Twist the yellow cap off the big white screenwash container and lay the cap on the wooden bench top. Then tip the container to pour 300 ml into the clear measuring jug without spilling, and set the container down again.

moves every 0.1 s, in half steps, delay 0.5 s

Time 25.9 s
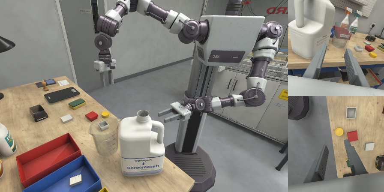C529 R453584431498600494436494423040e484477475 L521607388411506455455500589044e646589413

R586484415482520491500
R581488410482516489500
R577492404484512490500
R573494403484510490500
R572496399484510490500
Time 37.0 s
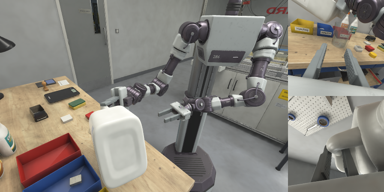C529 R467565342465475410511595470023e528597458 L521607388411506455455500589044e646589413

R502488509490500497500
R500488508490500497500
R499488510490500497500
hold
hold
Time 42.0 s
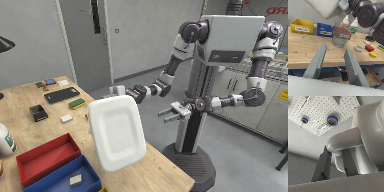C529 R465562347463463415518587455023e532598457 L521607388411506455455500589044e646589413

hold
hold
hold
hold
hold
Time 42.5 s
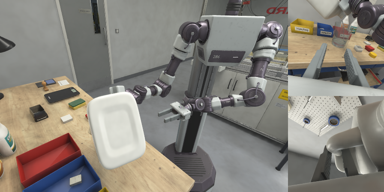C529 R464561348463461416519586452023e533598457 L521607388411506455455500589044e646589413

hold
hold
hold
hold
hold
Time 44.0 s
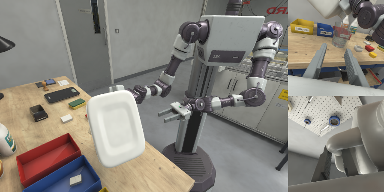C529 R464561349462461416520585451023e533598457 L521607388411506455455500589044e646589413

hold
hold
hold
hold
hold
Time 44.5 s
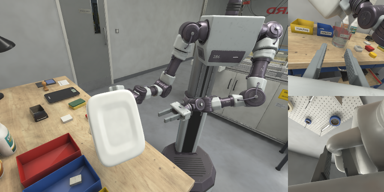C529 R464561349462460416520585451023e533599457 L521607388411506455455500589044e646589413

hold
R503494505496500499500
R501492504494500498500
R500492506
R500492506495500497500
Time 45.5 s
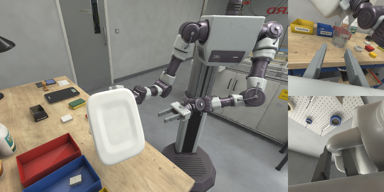C529 R463561350462459417520584450023e533599456 L521607388411506455455500589044e646589413

hold
R507496496503500503500
R512502485513500507500
R518508472524500512500
R522514464531498514500
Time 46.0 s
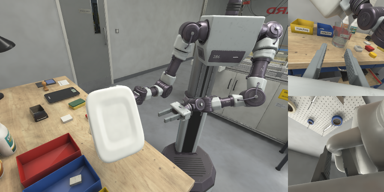C529 R463560350461458418521582447023e534599456 L521607388411506455455500589044e646589413

R522516462533498515500
R522514464533500517500
R521510466533500517500
R520506470533500517500
R517500475529500516500
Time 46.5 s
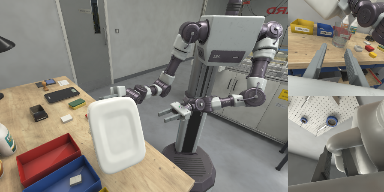C529 R465562346463466413515590459023e532598457 L521607388411506455455500589044e646589413

R516496479526498513500
R519490482524494512500e462478488
R522488487522490512500e457472491
R524486494517486513500e455470497
R525488498513484512500e456470501
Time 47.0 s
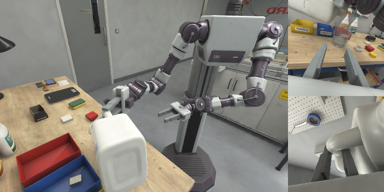C529 R470567337466491406501600490023e524594457 L521607388411506455455500589044e646589413

R533488498515482512500e450464501
R544486499519478515500e445454498
R550486499522476518500e443448496
R554488500520476520500e449448491
R557488503519476522500e452446487
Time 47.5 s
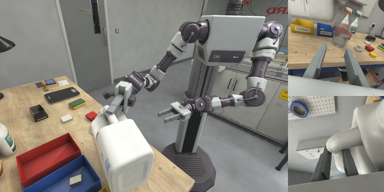C529 R474566333474508404489599511023e513588456 L521607388411506455455500589044e646589413

R559490505519474522500e455446484
R558490507519474523500e458444481
R560492509517474523500e462444480
R559490511514474524500e467442477
R557492513514474524500e469440475
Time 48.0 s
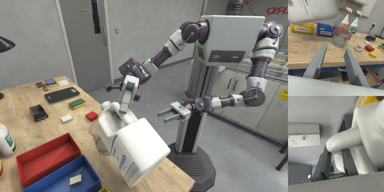C529 R487565332492527404469591528023e497574457 L521607388411506455455500589044e646589413

R554492514514474526500e472442472
R551498518513474528500e478446472
R549502519513474528500e484456473
R544508520511474528500e488460474
R542514519509474529500e494468476
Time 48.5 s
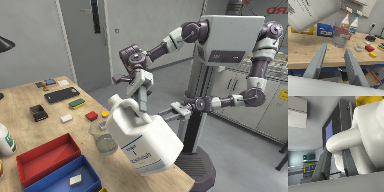C529 R499564333505542409447578533023e488562454 L521607388411506455455500589044e646589413

R538520520509474529500e498476477
R534522521509474529500e502484478
R529528522508474531500
R523532523506474533500
R519534522506474533500
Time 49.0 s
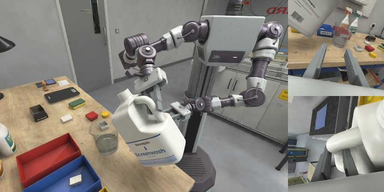C529 R511566337513555418423558527023e482549448 L521607388411506455455500589044e646589413

R515536521506474531500
R509538519504476532500
R503542519502476532500
R499546520502476532500
R496554515500480525500
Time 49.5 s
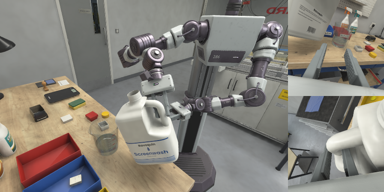C529 R518574341514565425406533511023e481546445 L522607388411506455455500589044e646589413

R495562513499486520500
R497556510501492511500
R498542506
R501528502499500502500
R501522504
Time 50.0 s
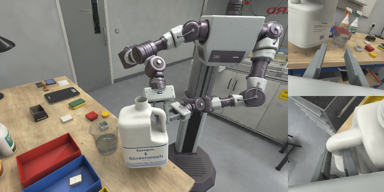C529 R519587345511570429401505489023e482549448 L522607388411506455455500589044e646589413

R503510505
hold
hold
R501496502
hold
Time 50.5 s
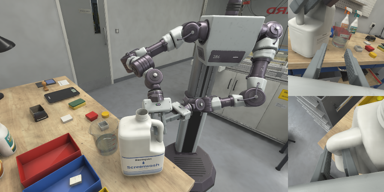C529 R518598346511570430401501485023e484555451 L521607388411506455455500589044e646589413

R501498502499500502517
hold
hold
hold
hold
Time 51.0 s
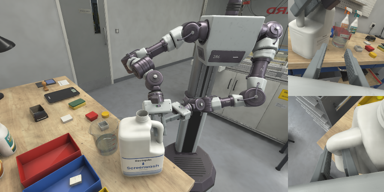C529 R518599346511571430401500485023e485556452 L522607388411506455455500589044e646589413

hold
R503490511
R500474525
R496458540e479460525
R495450550e475448533
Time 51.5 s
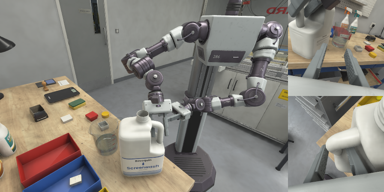C529 R518599346510571430401499485040e485556452 L522607388411506455455500589044e646589413

R497444553e476442535
R497438553e478442536
R497432553e485454533
R497426553
R496424548
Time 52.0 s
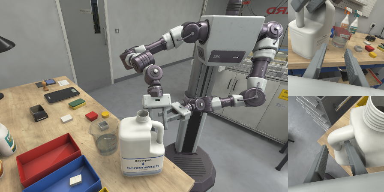C529 R517593353510570430401499485040e481549457 L521607388411506455455500589044e646589413

R496436540
R497456528e497484510
R500478515
hold
hold
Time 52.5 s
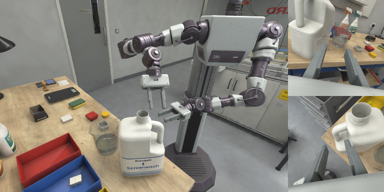C529 R515577364510570430401499485040e478540464 L522607388411506455455500589044e646589413

hold
R501498502
hold
hold
hold
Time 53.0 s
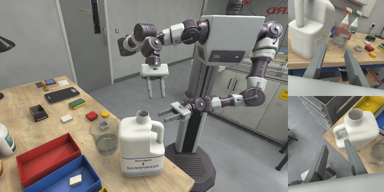C529 R515570369510571430401499485040e477537466 L522607388411506455455500589044e646589413

hold
hold
hold
hold
hold
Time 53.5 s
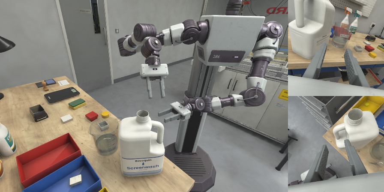C529 R514570369510571430401500485040e477537466 L522607388411506455455500589044e646589413

hold
hold
hold
hold
hold
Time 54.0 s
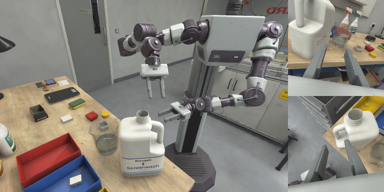C529 R514570369510571430401500485040e477537466 L522607388411506455455500589044e646589413

hold
hold
hold
hold
hold
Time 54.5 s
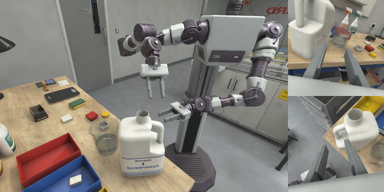C529 R514570369510571430401500485040e477537466 L522607388411506455455500589044e646589413

done
